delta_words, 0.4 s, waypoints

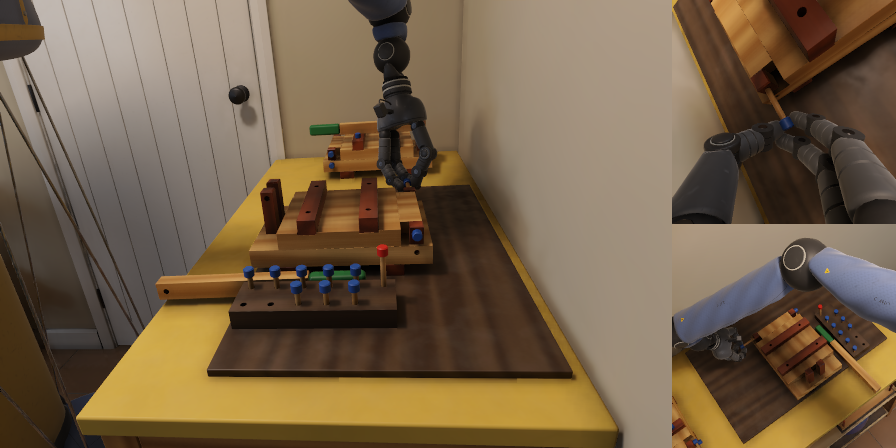R 133 304 894, 8 91 -41, -74 33 59, 0, tips 0 -11 175, 15 15 179, -15 0 173. Base. Camera 394, -3 40 92, 100 8 0

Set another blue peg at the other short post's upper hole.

R down 2 near 5 ccw 1t500517492i500475488m500495497 B500500500
